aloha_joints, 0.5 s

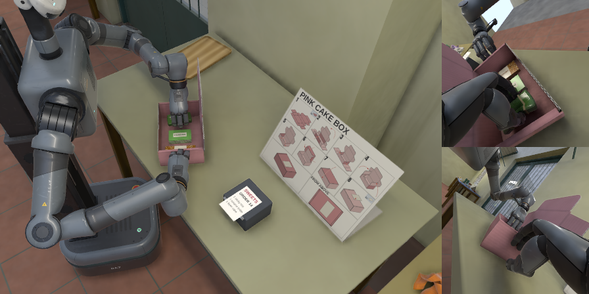R joints -23 51 10 125 122 -66 -75, 372 -206 48, 14 60 -79, 18 77 61, 29, tips 17 24 123, 26 70 124, 6 70 125, -15 71 121. L joints 35 44 -48 130 69 -81 -20, 398 20 48, 2 16 -99, 9 98 16, 32, tips 17 -22 124, 26 -70 125, 6 -70 125, -14 -65 121. Torso joints 579. Base. Camera 366 -1006 1107, 12 62 -77, 98 -19 0
[0.617, 0.775, -0.836, 2.266, 1.198, -1.408, -0.341, 0.33, 0.017, -0.022, 0.124, 0.026, -0.070, 0.125, 0.006, -0.070, 0.125, -0.014, -0.065, 0.121, -0.409, 0.884, 0.172, 2.177, 2.132, -1.145, -1.310, 0.31, 0.017, 0.024, 0.123, 0.026, 0.070, 0.124, 0.006, 0.070, 0.125, -0.015, 0.071, 0.121, 0.579, 0.000, 0.000, 0.000]

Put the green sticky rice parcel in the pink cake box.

[0.505, 0.778, -0.812, 2.230, 1.217, -1.248, -0.466, 0.30, 0.017, -0.024, 0.123, 0.026, -0.069, 0.125, 0.006, -0.070, 0.125, -0.014, -0.065, 0.121, -0.406, 0.883, 0.171, 2.173, 2.133, -1.146, -1.310, 0.31, 0.017, 0.024, 0.123, 0.026, 0.070, 0.124, 0.006, 0.070, 0.125, -0.015, 0.071, 0.121, 0.579, 0.000, 0.000, 0.000]
